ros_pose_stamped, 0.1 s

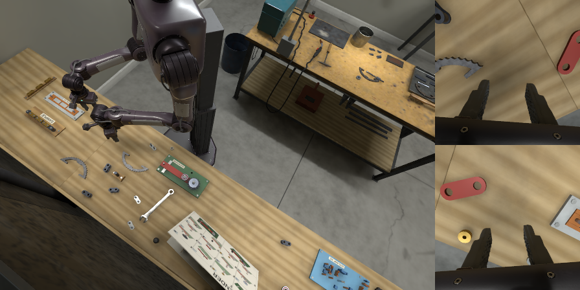R 481 -142 906, 0 0 -100, 92 -38 0, 42. L 397 62 905, 0 0 -100, -6 -100 0, 47. Base. Camera 213 702 1967, -26 -35 -90, -92 38 11
right_pose: {position: {x: 0.4814, y: -0.1417, z: 0.9058}, orientation: {x: -0.832, y: -0.555, z: -0.001, w: 0.002}}
right_gripper: {position: 0.0417}
left_pose: {position: {x: 0.3975, y: 0.0616, z: 0.9051}, orientation: {x: 1.000, y: -0.028, z: -0.002, w: 0.001}}
left_gripper: {position: 0.0472}
base: {forward: 0.0000, left: 0.0000, turn_left: 0.000}

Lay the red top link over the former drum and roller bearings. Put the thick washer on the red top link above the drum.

right_pose: {position: {x: 0.4805, y: -0.1414, z: 0.9063}, orientation: {x: -0.832, y: -0.555, z: -0.001, w: 0.001}}
left_pose: {position: {x: 0.3964, y: 0.0624, z: 0.9057}, orientation: {x: 1.000, y: -0.028, z: -0.002, w: 0.000}}
base: {forward: 0.0148, left: -0.0282, turn_left: -0.084}
